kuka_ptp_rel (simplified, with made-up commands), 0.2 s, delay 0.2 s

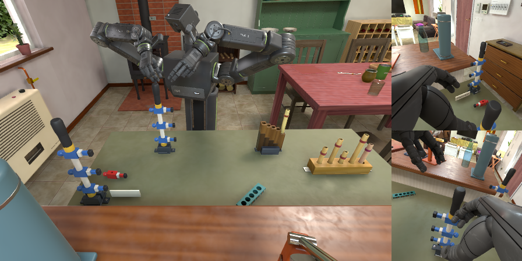R joints 149 50 -104 133 106 -56 88, 355 -39 324, -5 45 -89, 99 15 2, 39, tips 12 14 105, 20 65 105, 5 65 105, -8 34 55, -18 33 50. L joints 146 54 -105 121 100 -56 98, 441 82 380, 12 -67 -74, -99 -16 -1, 60, tips 13 -3 104, 20 -76 105, 6 -76 106, -8 -34 55, -18 -33 48. Torso joints 607. Base. Camera 1107 402 643, -77 -28 -58, -33 94 -3

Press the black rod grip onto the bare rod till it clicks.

L: PTP_REL {A1 0.03, A2 -0.01, A3 0.09, A4 -0.04, A5 0.08, A6 -0.09, A7 -0.02}
L: GRIP(60.7)
